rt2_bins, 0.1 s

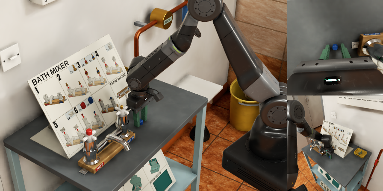R 481 223 16, 0 0 -100, -18 98 0, 36. Base. Camera -501 1161 1046, 59 -58 -56, -70 -72 0

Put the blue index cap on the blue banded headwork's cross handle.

0 128 128 128 129 127 128 255 128 128 128
